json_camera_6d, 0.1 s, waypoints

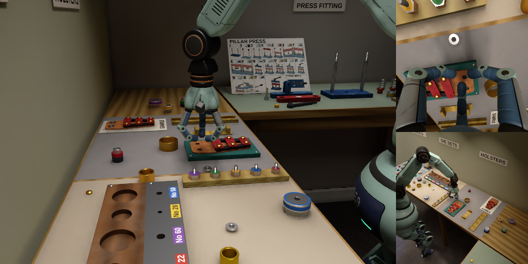R 10 21 888, 0 94 34, -84 -18 51, 24, tips 0 -20 133, 17 10 132, -17 10 133. Base. Camera 379, 0 -94 -33
{"arm": {"position": [0.010, 0.021, 0.888], "rotation": [-0.543, 0.283, -0.790, -0.840, -0.181, 0.512], "gripper": 0.024, "thumb": [0.000, -0.020, 0.133], "index": [0.017, 0.010, 0.132], "middle": [-0.017, 0.010, 0.133]}, "base": [0.000, 0.000, 0.000]}

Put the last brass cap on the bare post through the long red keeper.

{"arm": {"position": [-0.052, 0.039, 0.844], "rotation": [-0.602, 0.273, -0.750, -0.798, -0.199, 0.568], "gripper": 0.024, "thumb": [0.000, -0.019, 0.132], "index": [0.018, 0.010, 0.132], "middle": [-0.017, 0.010, 0.133]}, "base": [0.000, 0.000, 0.000]}
